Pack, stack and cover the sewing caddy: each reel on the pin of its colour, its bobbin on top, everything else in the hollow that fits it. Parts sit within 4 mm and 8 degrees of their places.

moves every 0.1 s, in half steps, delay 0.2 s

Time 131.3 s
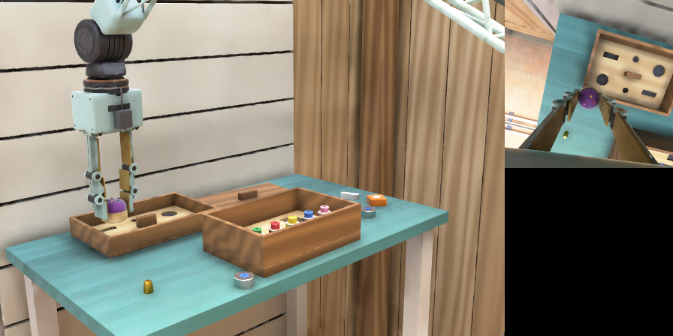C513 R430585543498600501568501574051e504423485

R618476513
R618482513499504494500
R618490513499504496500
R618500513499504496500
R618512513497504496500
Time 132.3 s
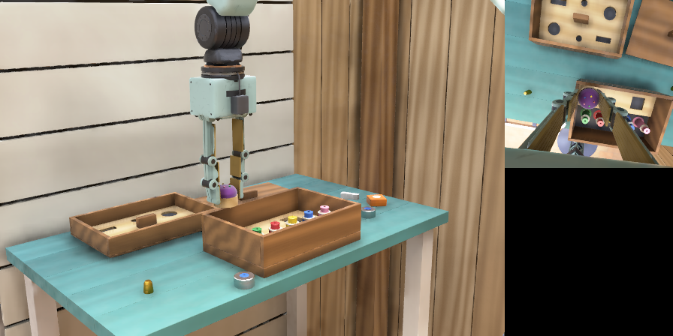C513 R486584549499600499573501568051e532406492

R506552501502502498500
R502526500
hold
hold
hold
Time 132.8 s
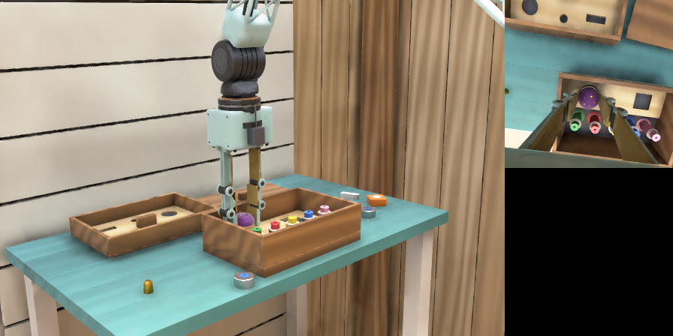C513 R492599550500600499575500567051e530415500

hold
hold
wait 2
R500504500
R500508500
R500510500
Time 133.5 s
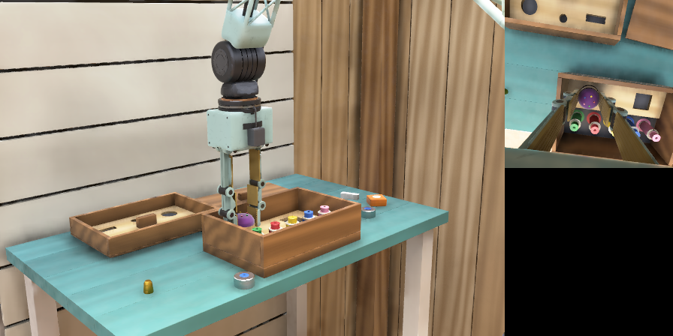C513 R493599550500600500575500567051e530414500

R500510500
R500510500
R500510500
R500510500
R500510502
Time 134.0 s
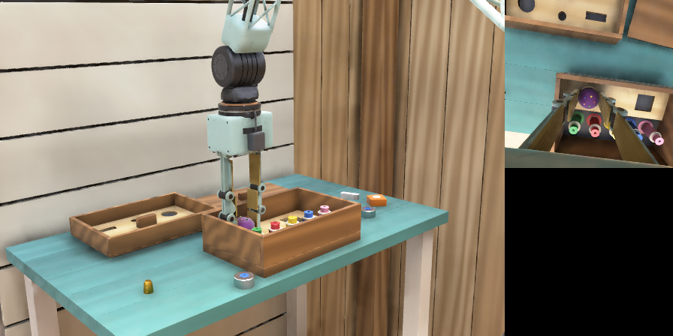C513 R493602550500600500575500567051e529416501

hold
R500500500
hold
hold
hold
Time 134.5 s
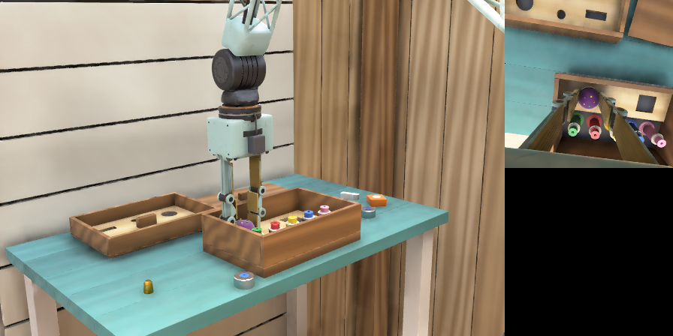C513 R493603550500600500575500567051e529417501

hold
hold
R500500500500500500510
R500500500500500500508
hold
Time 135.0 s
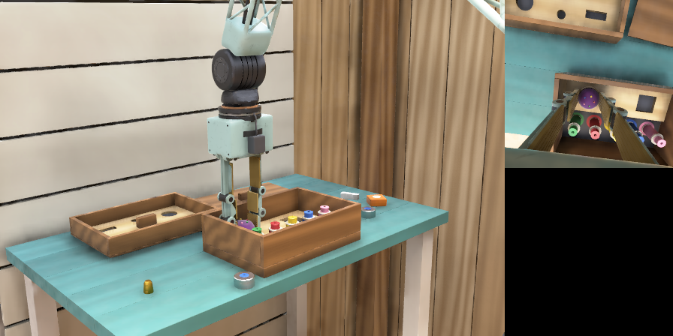C513 R493603550500600500575500567051e529417501

hold
hold
R500480500
R500454500
R502438502500502500500
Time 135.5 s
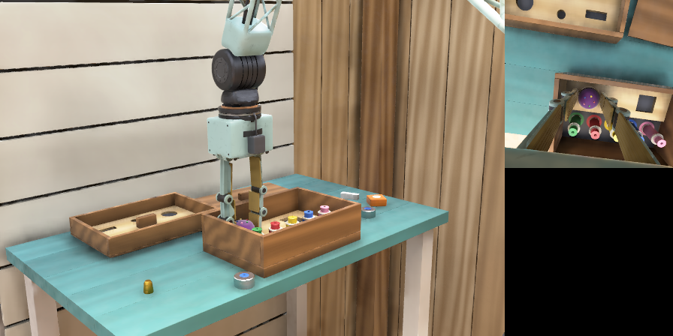C513 R493602550500600500575500567060e529416501

R505442503500506500500
R522454521500512498500
R545464539500518498500
R569476559498520500500
R583484569498520500500
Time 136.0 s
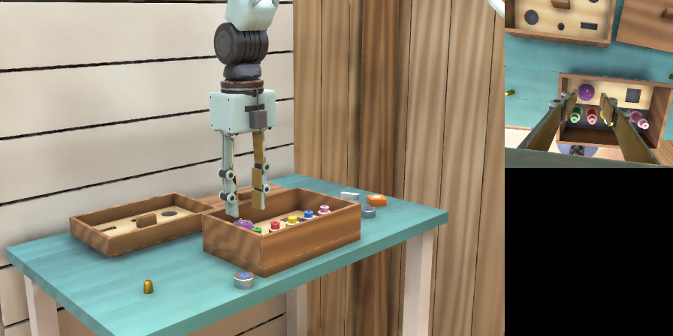C513 R497588554500600501580499560060e537408497

R588488575500518500500
R588494576500516498500
R590498576502514498500
R590502576502514498500
R590502574502512498500
